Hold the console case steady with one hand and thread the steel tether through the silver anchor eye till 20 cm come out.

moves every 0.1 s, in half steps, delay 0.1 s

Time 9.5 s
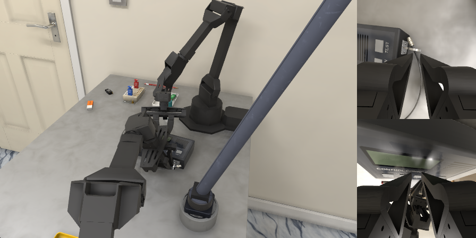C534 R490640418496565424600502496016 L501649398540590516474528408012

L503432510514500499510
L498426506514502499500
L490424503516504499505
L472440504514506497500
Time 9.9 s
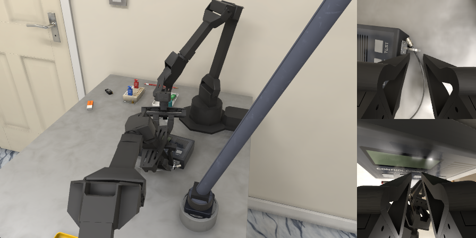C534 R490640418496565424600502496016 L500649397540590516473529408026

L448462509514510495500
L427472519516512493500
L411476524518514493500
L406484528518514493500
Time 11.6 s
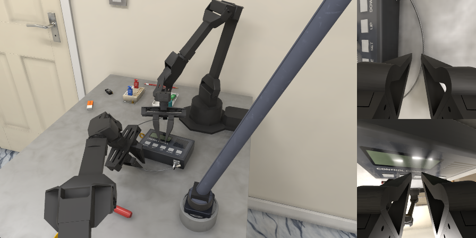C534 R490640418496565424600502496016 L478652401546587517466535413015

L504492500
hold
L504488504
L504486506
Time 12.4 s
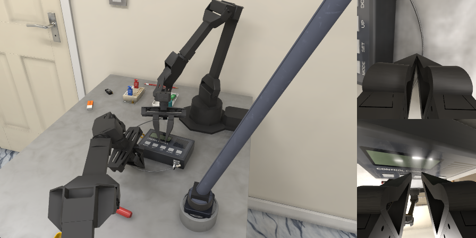C534 R490640418496565424600502496016 L480653400543589514469529410000

L576424499492470505500
L578420495492470505500
L568414496496474504500
L554418499502482504500
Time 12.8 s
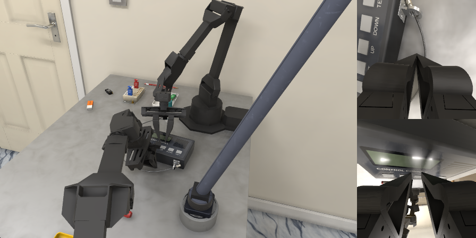C534 R490640418496565424600502496016 L490651399539592511484518403000

L534426502506490502500
hold
hold
L505434510
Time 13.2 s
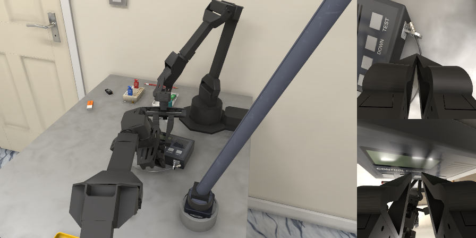C534 R490640418496565424600502496016 L495650398537592509489514402000

L505432510
L505420510514502501500
L501406508516506501510
L476406504518512501500
L446414501520516499522
L411446494516520497500
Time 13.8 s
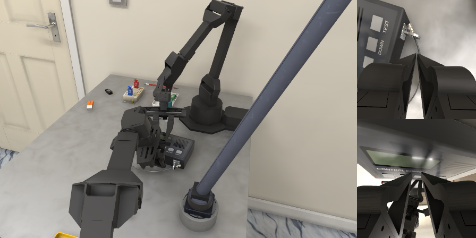C534 R490640418496565424600502496016 L495648397537592509487515402007

L395482489512520497500
L410492496510516497500
L436494508510510497500
L467492512
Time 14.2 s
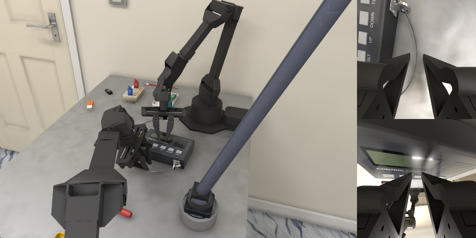C534 R490640418496565424600502496016 L482648396539592509476519405022

hold
L495488508504502500500
hold
L501486508504502500494
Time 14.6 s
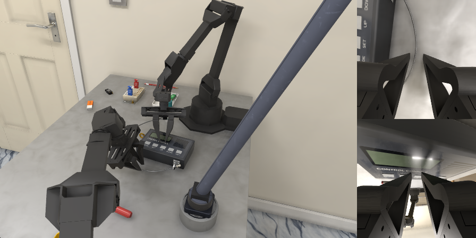C534 R490640418496565424600502496016 L478649396540591509474521406022

L505496512
L509510515506500500496
L511516515
L511516515506500500485
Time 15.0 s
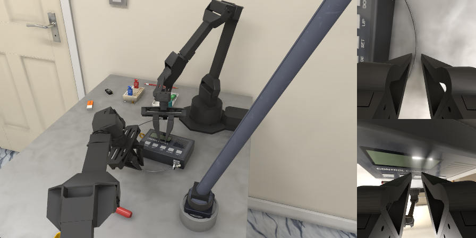C534 R490640418496565424600502496016 L478650397540591509474521406015

hold
L507500508
hold
hold
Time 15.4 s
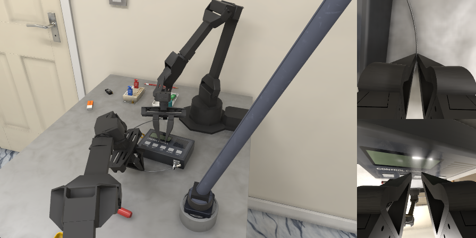C534 R490640418496565424600502496016 L479654398540591510474521406001

hold
L515486513502498500500
L529476518502496500500
L549450519502490502500
L567426516504486502500
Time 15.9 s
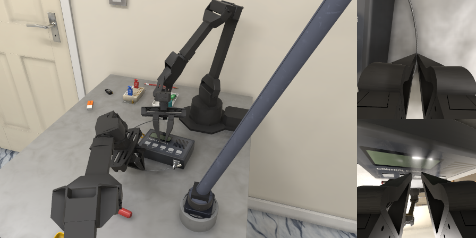C534 R490640418496565424600502496016 L479654399540591510475521405001

L578422505504482502500
L580420499504480502500
L568416498506484502500
L556420498508488501500
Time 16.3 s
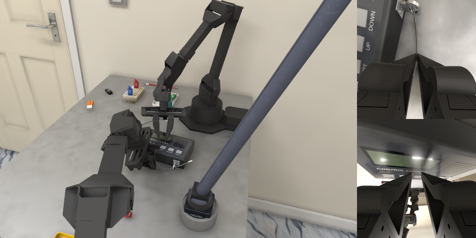C534 R490640418496565424600502496016 L489652398538592509484516403001

L536428502
hold
hold
hold
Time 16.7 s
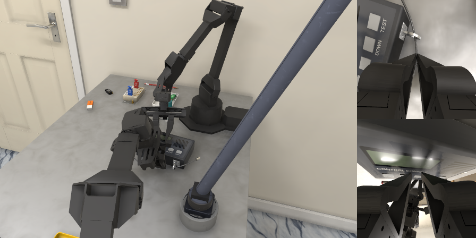C534 R490640418496565424600502496016 L496650397537593509489514402001

hold
L505438510512500499516
hold
hold
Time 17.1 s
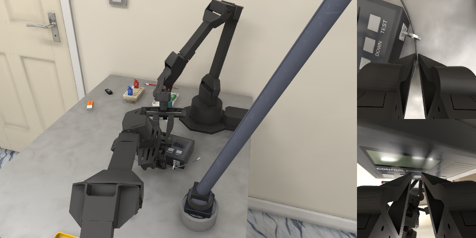C534 R490640418496565424600502496016 L496650397537593509489514402009

hold
L503432508514502499505
L498424502516504499500
L486418503520508499503
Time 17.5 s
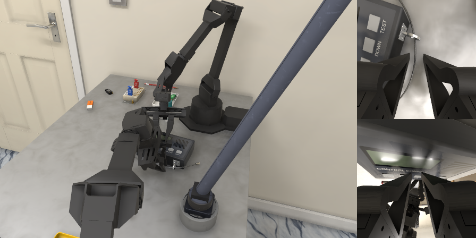C534 R490640418496565424600502496016 L496650397537593509489514402022

L472412508526514496500
L451428515530518494500
L435458522532522494500
L424476527532526492500
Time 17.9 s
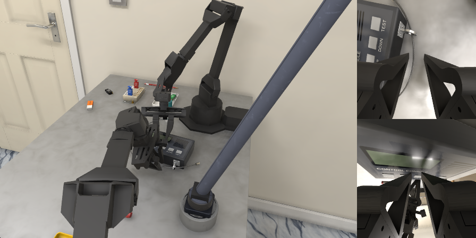C534 R490640418496565424600502496016 L492648396539591512480521404025

L420476529534528492500
L430484531528522492496
L450500531
L472504526
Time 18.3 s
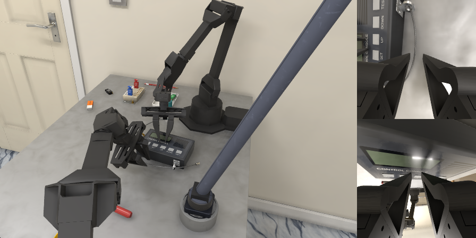C534 R490640418496565424600502496016 L481647400545587519468535412021

hold
L495492512506502500500
L497484508
hold
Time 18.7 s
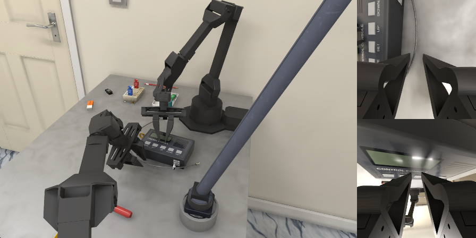C534 R490640418496565424600502496016 L479650402546587519467537413021

hold
hold
L505490514504500500493
L511496521504500500478
L513498519
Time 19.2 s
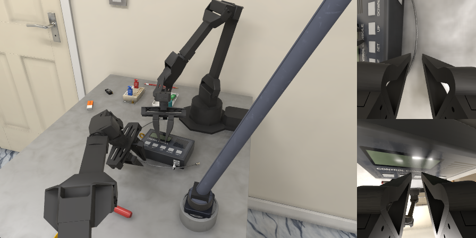C534 R490640418496565424600502496016 L479650402546587520467537413014

hold
hold
L505480508
L512458505502494502500
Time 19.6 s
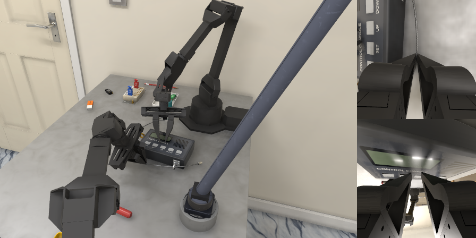C534 R490640418496565424600502496016 L480652403546587519467537413001

L524438500500488504500
L544434493494480504500
L561428486490474507500
L571424485488472507500
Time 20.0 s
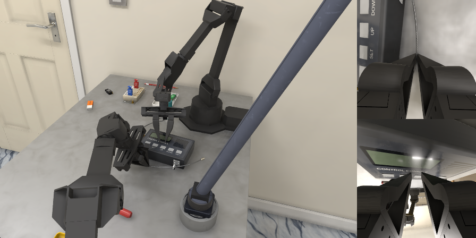C534 R490640418496565424600502496016 L483653402543589516473530408001

L573436485486472507500
L563460488486478505500
L550480491488484505500
L532482496494490502500
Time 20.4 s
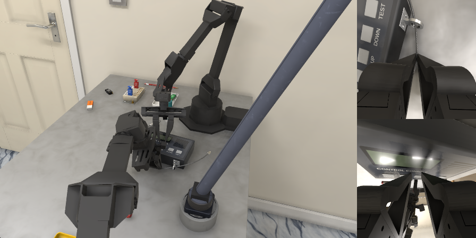C534 R490640418496565424600502496016 L493652398538592511487517402001

L520482503
hold
hold
hold
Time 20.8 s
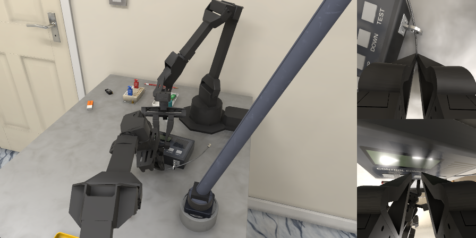C534 R490640418496565424600502496016 L495652398537593510491514401001

L514480505504502500515
hold
hold
hold
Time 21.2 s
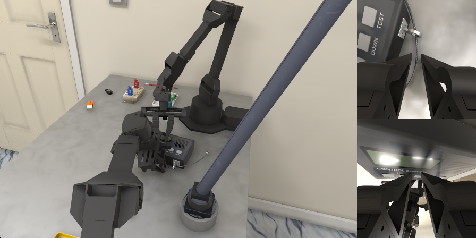C534 R490640418496565424600502496016 L496652398537593509490514401016

L504478506504502500504
L498456506508502499500
L490426505514502499505
L484406501520506499500
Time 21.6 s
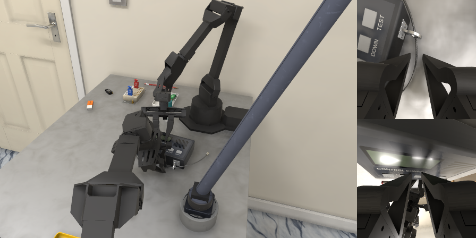C534 R490640418496565424600502496016 L496652397537593509490514401025

L476390500526510496500
L458410509532518494500
L439452516532526492500
L420474527536530492500
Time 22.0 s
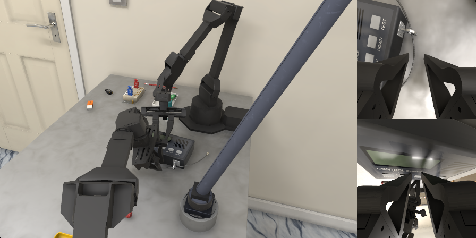C534 R490640418496565424600502496016 L492648396539591512482521404025

L410472536540532491496
L422482539534526492500
L444496540524516494500
L470500528514508495500
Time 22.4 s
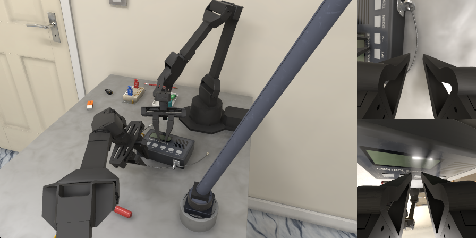C534 R490640418496565424600502496016 L480647400546587520467538413021

L489496519
hold
hold
L505494516504502500495
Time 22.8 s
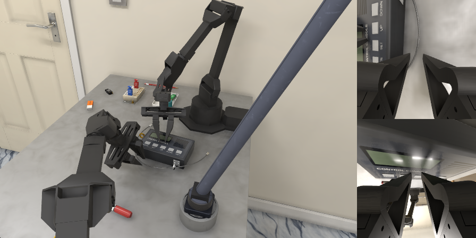C534 R490640418496565424600502496016 L478649402548585521466540415021

L512506523504500500493
L514514525
L515512521504500500485
L513504515
